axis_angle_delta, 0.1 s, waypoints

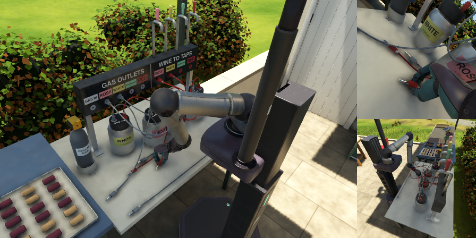R 357 194 15, 0 5 -100, 98 20 1, 11, tips 14 33 124, 24 59 126, 6 59 125, -10 41 60, -21 40 55. Base. Camera -288 766 993, 53 -57 -62, -70 -71 5

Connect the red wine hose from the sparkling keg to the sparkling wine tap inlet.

position: -0.2 0.0 0.0; rotation: 0.24 0.97 0.10 0.7; gripper: 0.0; thumb: 0.4 2.4 -0.9; index: -0.3 -1.4 -0.5; middle: 0.0 -1.0 -0.4; ring: 0.0 0.1 -0.3; little: 0.0 0.0 -0.2
base: 0.0 0.0 0.0
